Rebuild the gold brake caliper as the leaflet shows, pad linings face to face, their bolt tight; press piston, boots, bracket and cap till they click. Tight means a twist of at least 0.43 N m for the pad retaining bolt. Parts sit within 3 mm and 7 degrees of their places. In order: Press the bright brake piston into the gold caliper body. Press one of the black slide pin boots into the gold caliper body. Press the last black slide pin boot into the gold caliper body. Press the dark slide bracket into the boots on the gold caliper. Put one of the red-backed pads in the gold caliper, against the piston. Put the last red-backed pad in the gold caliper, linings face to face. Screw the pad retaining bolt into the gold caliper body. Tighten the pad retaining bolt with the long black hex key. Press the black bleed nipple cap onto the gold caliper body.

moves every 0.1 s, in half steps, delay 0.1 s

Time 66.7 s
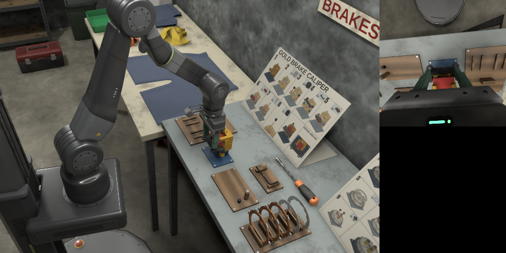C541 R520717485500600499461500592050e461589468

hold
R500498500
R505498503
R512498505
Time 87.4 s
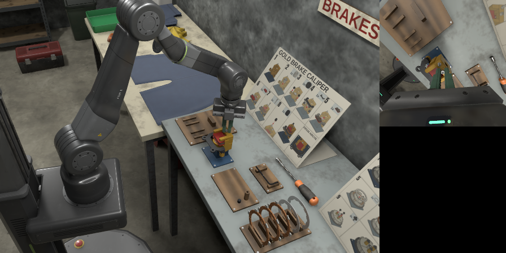C541 R535710492500600501597500477008e467592470

hold
hold
hold
hold
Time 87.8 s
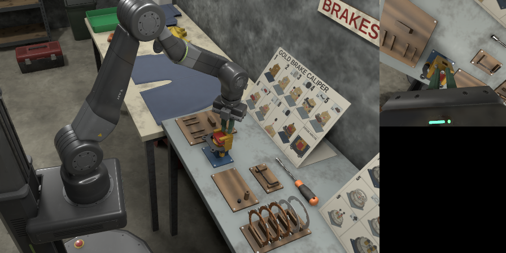C541 R535710491500600501587501450013e467592470

R498496500500492500500
R498490500500454498500
R498484499500412498500
R498484499500392500500
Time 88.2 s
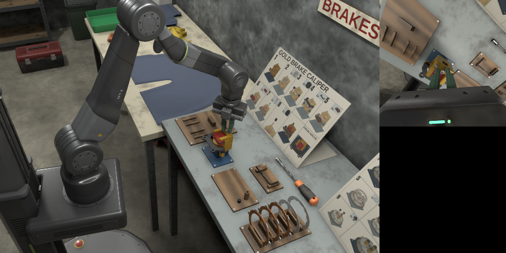C541 R535709491500600500593500464013e467592469

R500488498500388500500
R500494498500388500500
R498496499500388500500
R498498500500390500500
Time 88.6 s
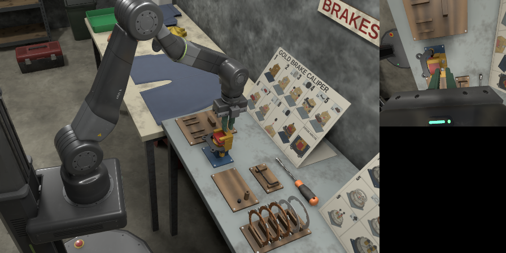C541 R535707491500600500590500545013e466591469

R498498500500390500500
R498500499500388500500
R498500499502388500500
R498498499502388500500
